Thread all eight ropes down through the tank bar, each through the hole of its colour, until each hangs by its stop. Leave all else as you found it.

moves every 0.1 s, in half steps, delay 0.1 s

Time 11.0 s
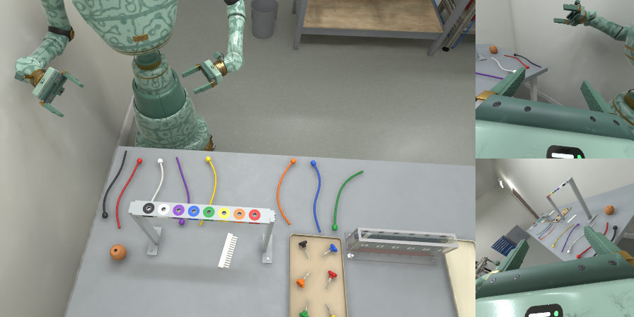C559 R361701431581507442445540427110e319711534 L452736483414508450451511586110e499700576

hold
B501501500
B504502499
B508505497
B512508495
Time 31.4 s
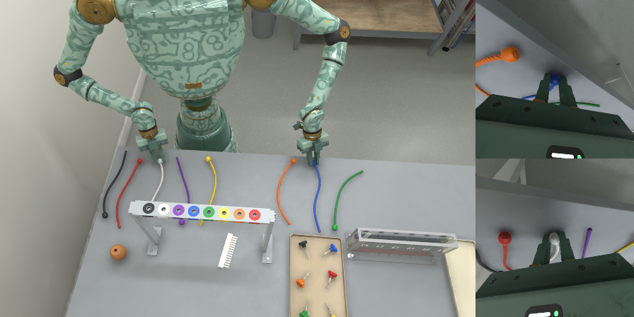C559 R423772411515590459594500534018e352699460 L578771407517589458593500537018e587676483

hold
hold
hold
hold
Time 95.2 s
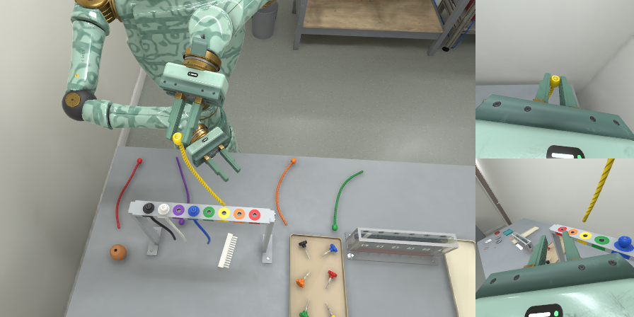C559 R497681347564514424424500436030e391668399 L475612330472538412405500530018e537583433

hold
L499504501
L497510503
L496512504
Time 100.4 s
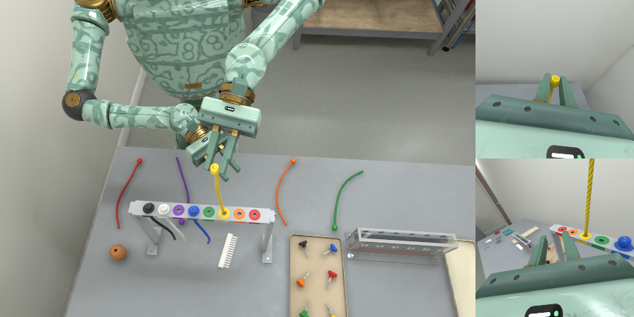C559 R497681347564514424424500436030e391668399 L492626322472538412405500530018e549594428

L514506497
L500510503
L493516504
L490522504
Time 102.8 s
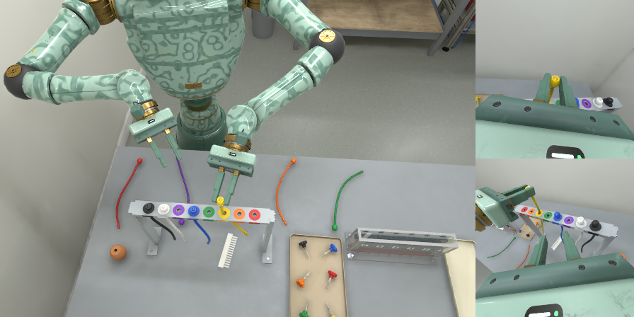C559 R456674354542556428412504452030e362646402 L492672324473524407404500528018e560640420

R406484517527512515500 L497558503496500501500
R407482519527514515500 L497546503
R417484517524512515500 L499532501
R428486514520510514500 L500520500500500500512
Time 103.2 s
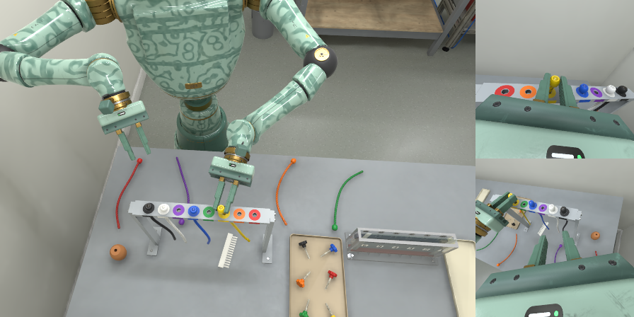C559 R436671358529572437408503461030e350637409 L491685325473521406404500528018e559652421

R446490509514508508500
R466494506509504506500
R486496503504502504500
hold
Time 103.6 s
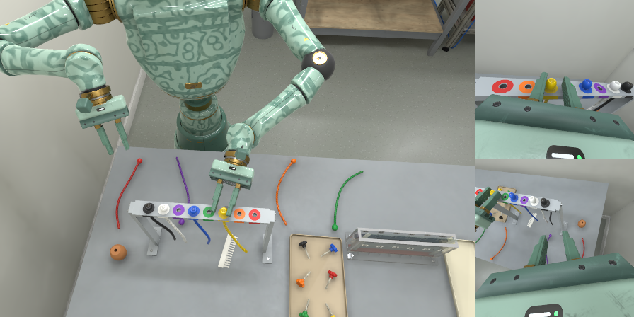C559 R424669360521580444406501465030e345633414 L491688325473521406404500528030e558654421

R500500500
hold
hold
hold
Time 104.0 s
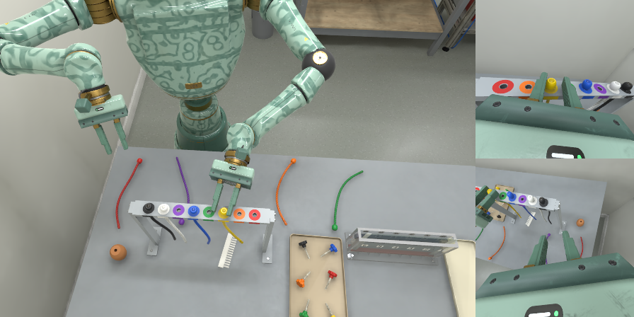C559 R424668360520581445406500466030e345633414 L491688325473521406404500528030e558654421

hold
hold
hold
hold
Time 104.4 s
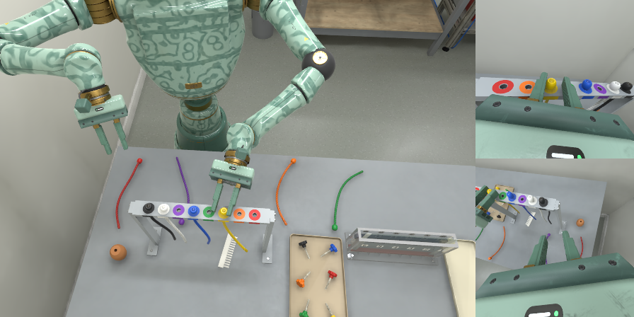C559 R424668360520581445406500466030e345633414 L491688325473521406404500528030e558654421

hold
hold
hold
hold
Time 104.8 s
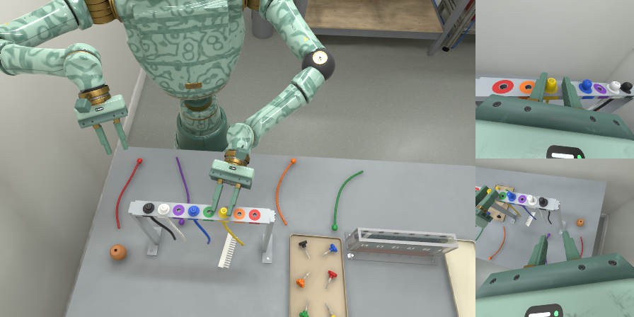C559 R424668360520581445406500466030e345633414 L491688325473521406404500528030e558654421

hold
hold
hold
hold
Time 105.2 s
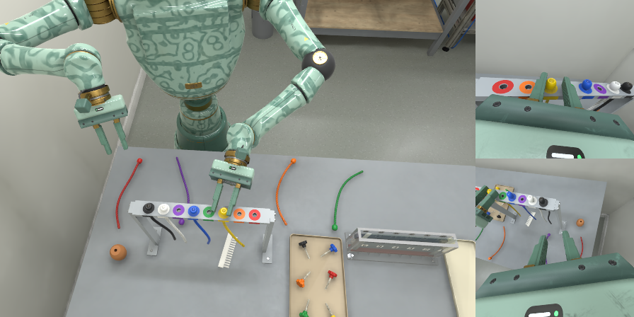C559 R424668360520581445406500466030e345633414 L491688325473521406404500528030e558654421

hold
hold
hold
L503496511
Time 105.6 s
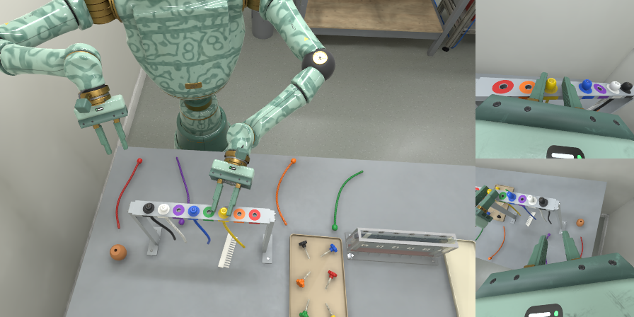C559 R424668360520581445406500466030e345633414 L491688325473521406404500528030e558654421

L506494523503500500500
L513488541
L521480559504498499500e540476522
L538472576517494497500e554446530
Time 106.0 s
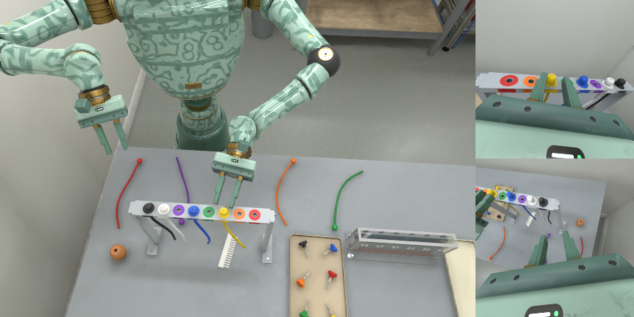C559 R424668360520581445406500466030e345633414 L493686331473522406404500527030e562653423

L554466588531492494500
L565464591542490491500
L570462589549488489500
L571462588552486489500
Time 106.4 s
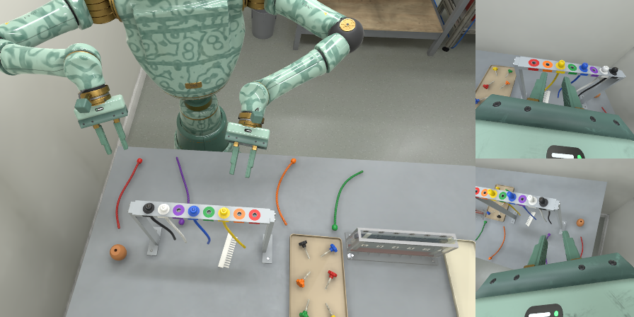C559 R424668360520581445406500466030e345632414 L505679350481545413402498521030e574638431

L570460589552486489500
L564462584548488491500
L557468574542488491500
L541476553531492494500
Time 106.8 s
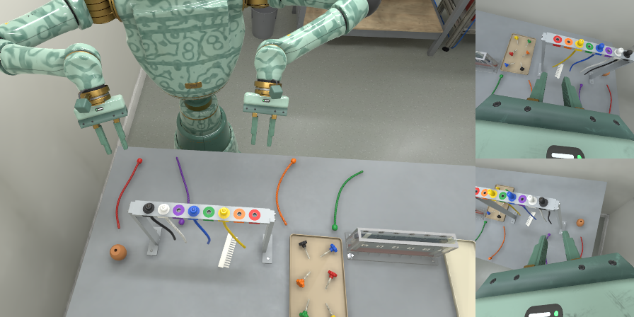C559 R424668360520581445406500466030e345632414 L519671368491573432401498511030e582619444

L523484531518496495500
L512492514511498497500
hold
hold
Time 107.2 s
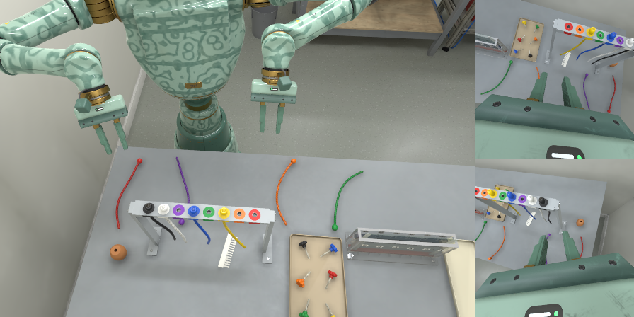C559 R424668360520581445406500466030e345632414 L523668374495581442400499508030e584614449

hold
hold
B501504497
B505514489
B511527478
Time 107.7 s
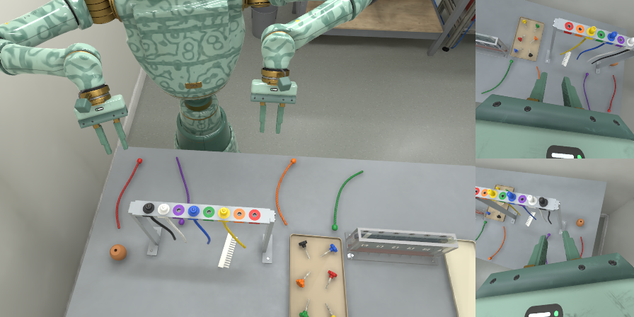C559 R424668360520581445406500466030e346632414 L523668374495581442400500508030e584614448

B517539468
B520548461
B522552458
B521550458
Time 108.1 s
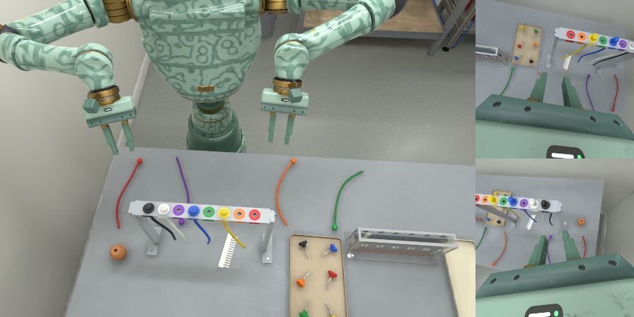C559 R429668359515581443403500475030e356632420 L530668364490581443401500517030e596614433

B519544463
B514535472
B508521483
hold
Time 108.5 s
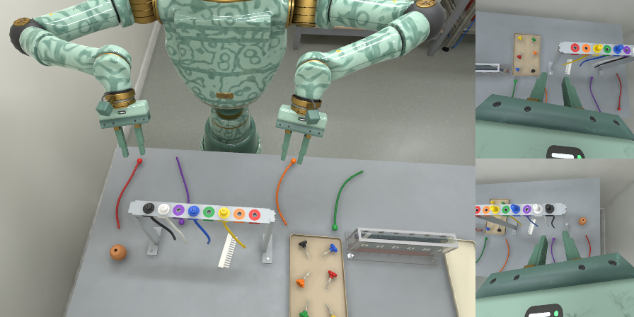C559 R436668357508581442401500486030e369632425 L536668351484581444404499528030e609614412

hold
hold
hold
hold
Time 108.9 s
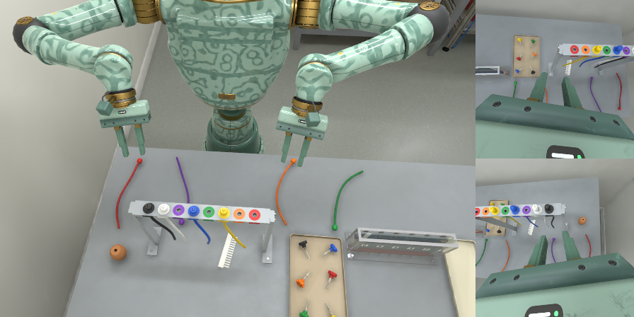C559 R435668358508581442401500487030e370632426 L535668350483581444404500529030e610614410

hold
hold
R500510503500502500522 L506508503500500500522
R509526503500504500500 L518522504
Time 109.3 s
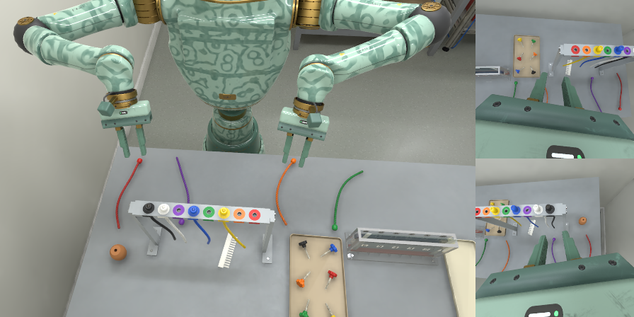C559 R435668357508581442401500487030e370632426 L536668350483581444404500529030e610614410

R518550504503506500500 L535544506500498500500
R524572507503510500500 L551562508500496500500
R526592508503514500500 L562576510500496500500
R528602508504514499500 L568586513500496500500
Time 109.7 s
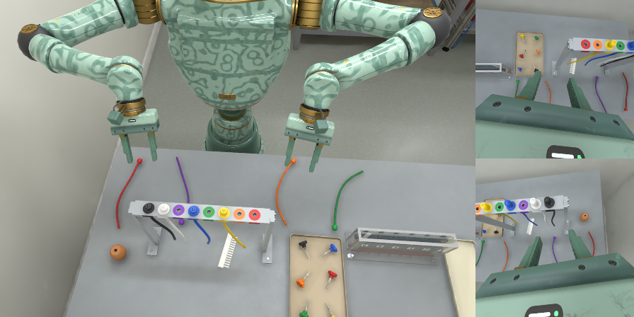C559 R438679358505582443400500492052e372637423 L543677351484581444404500527052e615620413

R531608508504516499500 L571592513500496500500
R533608509504516499500 L572590511499494501500
R531608511504516499500 L574590513
R531608511503514500500 L574590513500496500500
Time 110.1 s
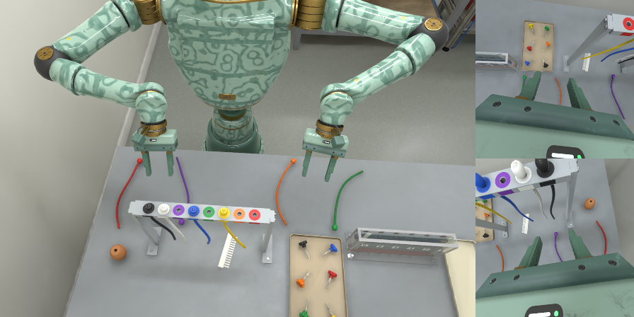C559 R445702359499584445400501504052e379648416 L558697353486581444403500524052e624632423

R530606509503514500500 L571592513500494500500
R527606507504516499500 L571592513
R523604502504516499500 L570590511500496500500
R517602500503514500500 L567590509500494500500
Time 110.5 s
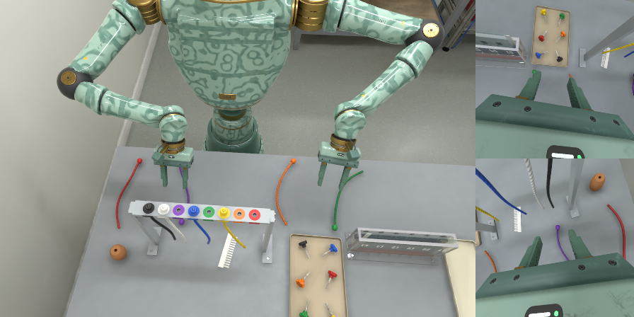C559 R451726361493585449401501515052e389662411 L574717356487581443402500521052e628639431

R507596493503514500500 L558590506499494499500
R498590487503512500500 L547590501499496499500
R494584483501510499500 L527590490500496500500
R493576482500506500500e531528499 L511590480500496500500
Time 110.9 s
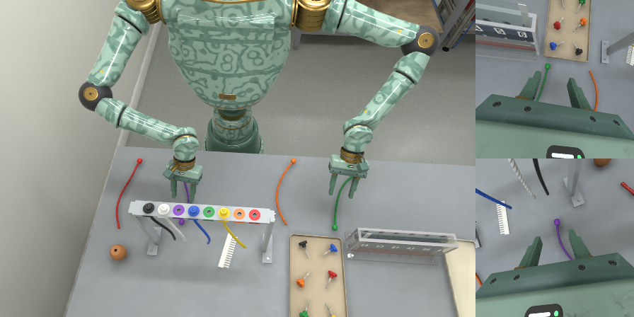C559 R453748360487587452403500526052e399674411 L587737357490581442402500518052e627645431

R494554486 L501584476
R496530490 L495574479
R499514496 L495554485
L496532490
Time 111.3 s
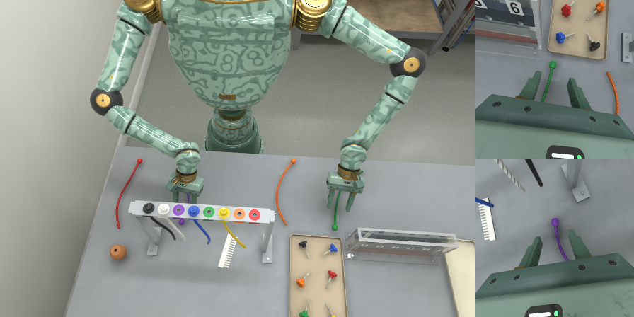C559 R452760357486587453404500529052e404678411 L588756352491581443401500516052e621656422

L497514494500498500500
hold
hold
hold
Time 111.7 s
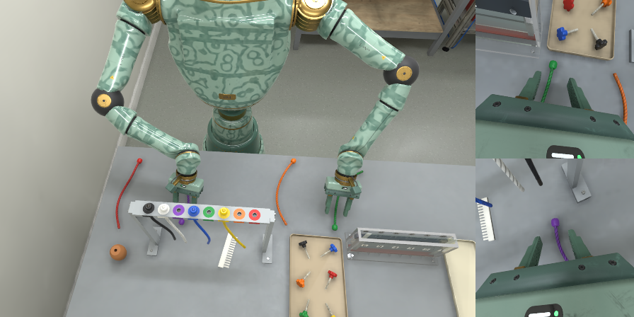C559 R452761357486587452404500528052e404679411 L588761351491581443401500515052e618659420

R499498501
R499500499500502500484 L500500500499500501484
R496506493500504500500 L500504492
R493512485500506500500 L501512482
R488520475500510500500 L499520469
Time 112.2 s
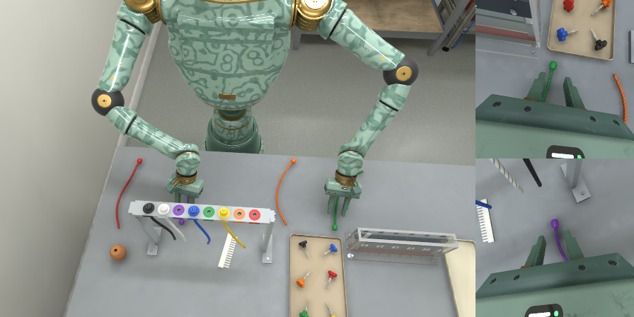C559 R452762355485587453405500530036e405679411 L588761350491581442401500515036e617661419

R485526469500510500500 L499526463
R488526472500506500500 L499528466
R493522479 L498526476
R493520485 L497522483
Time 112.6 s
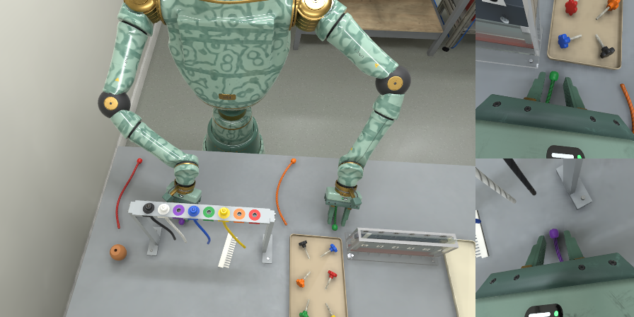C559 R449767350482587454407500536036e409681410 L588766343491581442401500516036e612664415

R494518489 L497518486
R497514492 L498512490
R499508496 L498506493
R500496503 L501502499
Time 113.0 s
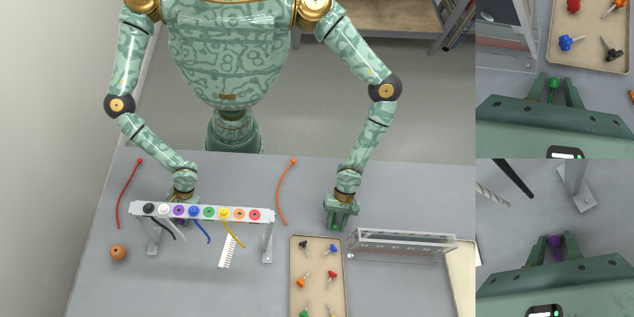C559 R448771347482587454407500536036e413682410 L588770340491581442401500515036e608668412

hold
hold
R500500500
hold
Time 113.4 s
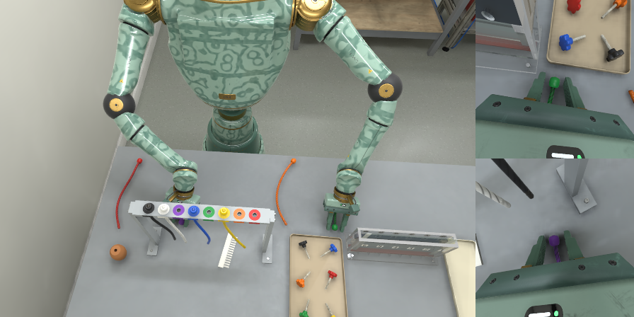C559 R448771347482587454407500536036e412682410 L588771340491581442401500515036e608668412

hold
R500502500
R500506500
R501508501
R501508501
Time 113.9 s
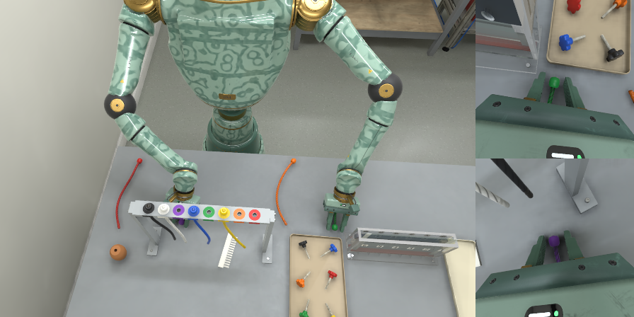C559 R448771347482587454407500536037e413682410 L588771340491581442401500515036e608668412

R500500500
hold
hold
hold
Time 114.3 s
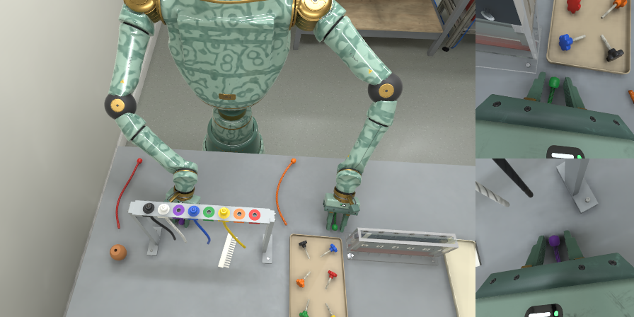C559 R448771347482587454407500536037e413683410 L588771340491581442401500515036e608668412

hold
hold
R500500500500500500464 L500500500500500500464
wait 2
R500500500
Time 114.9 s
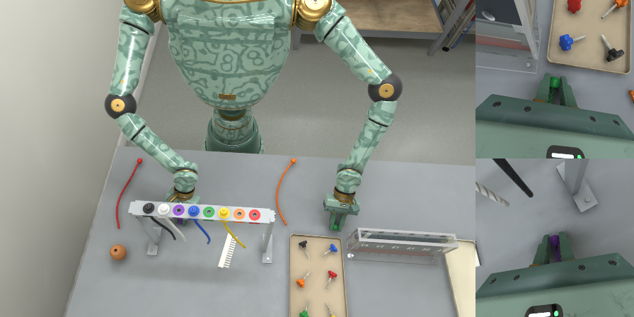C559 R448771347482587454407499536018e413683410 L588771340491581442401500515018e608668412

hold
hold
hold
hold
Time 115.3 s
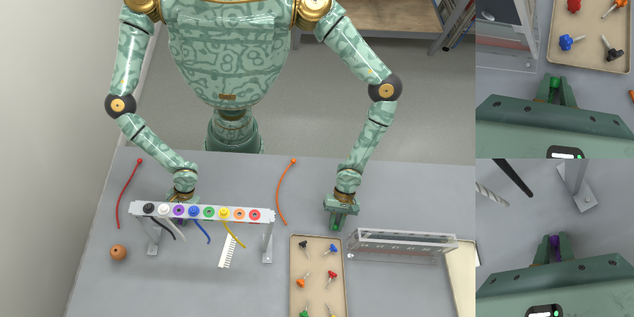C559 R448771347482587454407500536018e413683410 L588771340491581442401500515018e608668412

R500492500 L500490500
R500480500 L499476501
R500462500 L494458506
R499444501497496500500 L485446513
R506422500489482495500 L465434525496500501500
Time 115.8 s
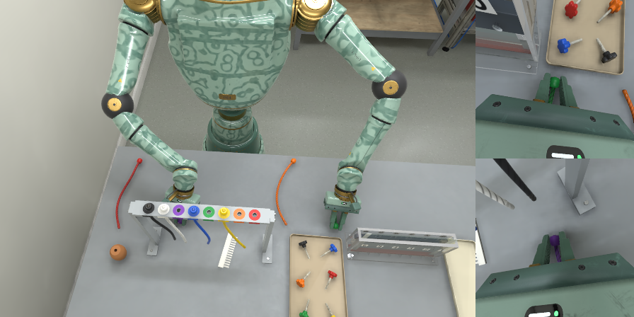C559 R448767347482587454407500536018e410681410 L587766340491581442401500515018e611664413

R513408501480470492500 L443426536489502503500
R520400502473464491500 L427422544486504503500
R524398507470462491500 L423424548485502505500
R527398507469460489500 L426424548485502505500
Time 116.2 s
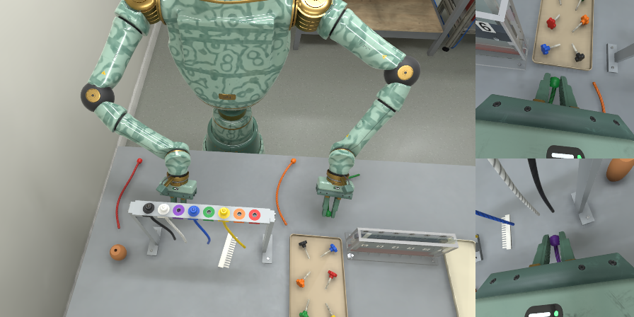C559 R451748347496580440402508517018e397673412 L576750347489577437401500517018e618657418

R530398507469460489500 L429422548485502505500
R535400506469460489500 L432416548483504506500
R540400505469462489500 L439412541480504506500
R544402503467466491500 L445408505480502506500
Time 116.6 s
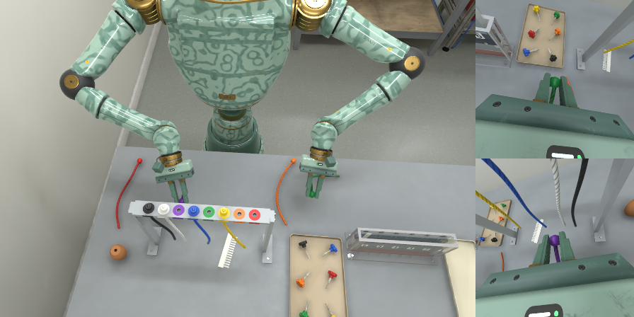C559 R457726349521564426402515485018e385665417 L561733358486569429402499518018e622655424

R548406502467468491500 L446404467480502506500
R554408499466470492500 L442400442479504505500e482486464
R558408498465474494500 L439400436477504506500e475484454
R564410497466476495500 L437398442477502506500
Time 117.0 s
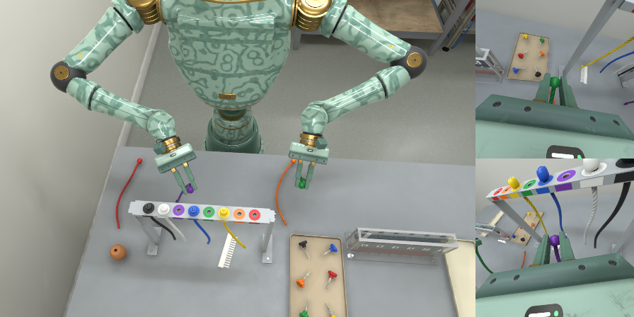C559 R467706349543544421410514459018e380661419 L549713353482557420402498521018e621653421

R565414496466476495500e517492480 L435398449477502506500
R559424496469478495500 L433396457477502506500
R552434498474482495500 L431396464477502506500
R535454501482486496500 L434398473477504506500
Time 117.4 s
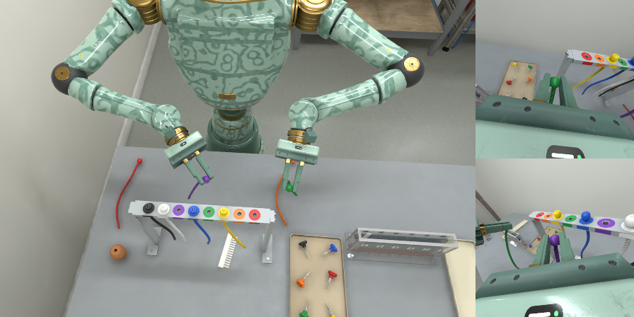C559 R481688348558523422419505442018e383660415 L535690342478542412403497523018e614650411

R521472501489492497500 L437396479476504505500
R510486501493496499500 L438396487476502505500
L440396493477502506500e457478461
R500500500500500500500 L443396498477502506500e457476464
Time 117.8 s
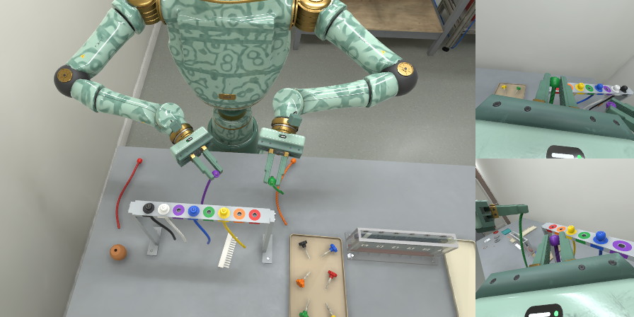C559 R487681348564514424423500436018e385660414 L521668337475526407403498525018e605648401

L448398505477502506500e458476468
R499498501 L451396511477502506500
R499498501 L452396515477504506500
L458400518477504506500
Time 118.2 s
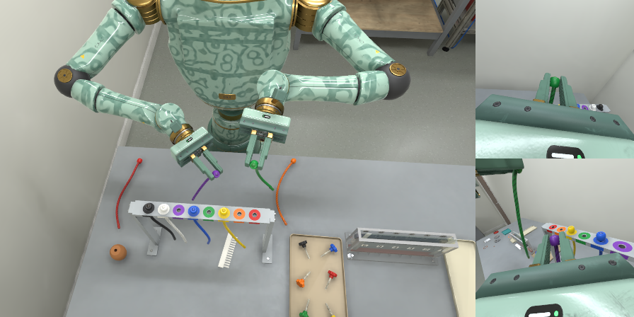C559 R487680348564514424423500436018e385660414 L509645337473509404404498527018e596642394

L462402516477502506500
L462406496479502505500
L457412470482502505500e459460482
L454420447485502505500e454456484
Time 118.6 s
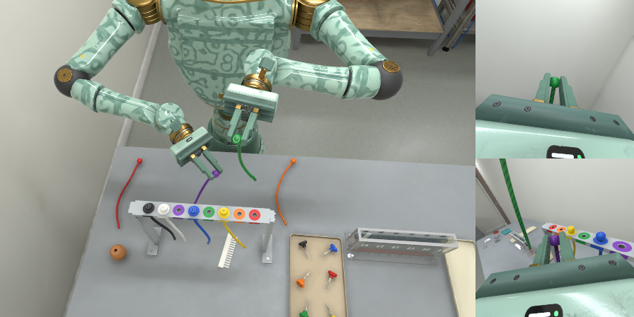C559 R487680348564514424423500436018e385660414 L500624339471493405404499529018e588636389

L455424434486502503500
L459430433487502502500
L464440440489502503500
L469450448492502503500
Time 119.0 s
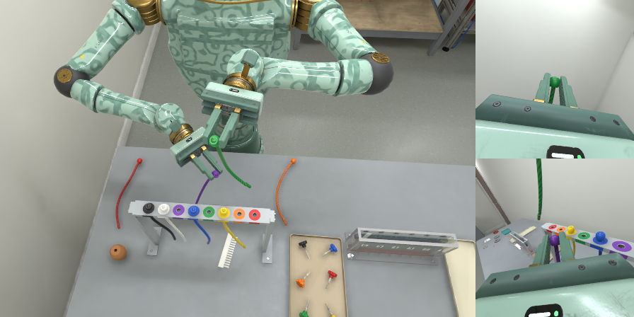C559 R487681348564514424423500436018e385660414 L491607325471482406405500530018e578627386

L474458455492502503500
L480466464493502502500
L485474472494502500500
L491484480497500500500
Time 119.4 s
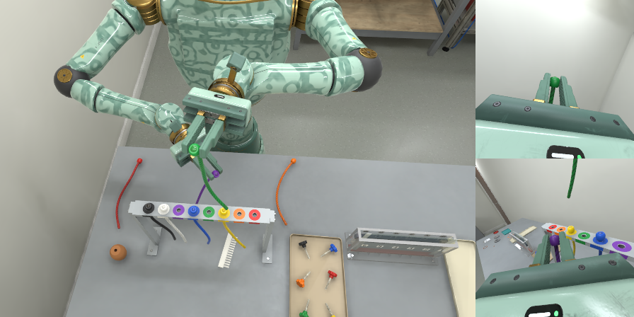C559 R487681348564514424423500436018e385660414 L485598315470476408405499531018e570623385

L494490489
hold
hold
hold
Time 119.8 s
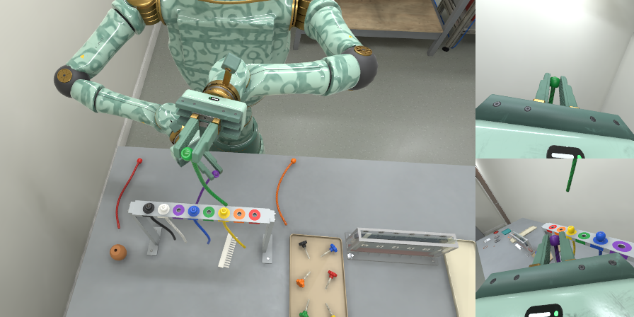C559 R487681348564514424423500436018e385660414 L483595312470475408405500531018e567622385

hold
hold
hold
L501500501
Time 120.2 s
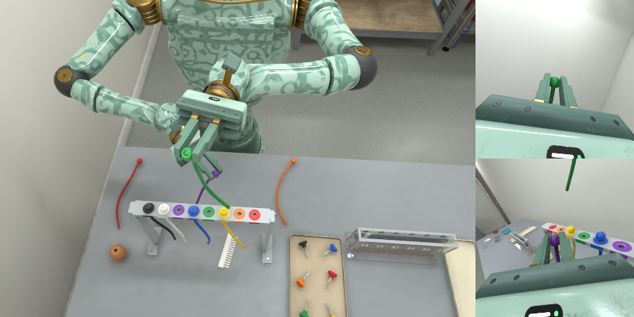C559 R487681348564514424423500436018e385660414 L483595312470475408405500531018e567622385

hold
hold
hold
hold
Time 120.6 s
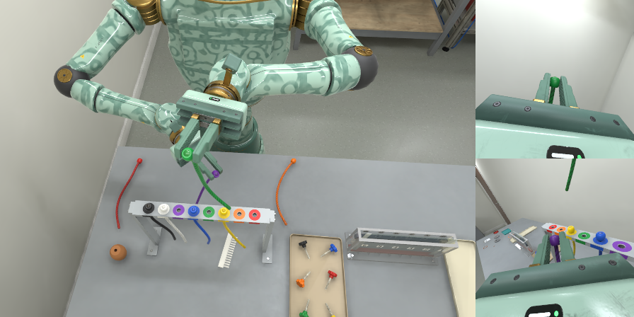C559 R487681348564514424423500436018e385660414 L483595312470475408405500531018e567622385

L499502501
L496504504
L492506506
L487510510
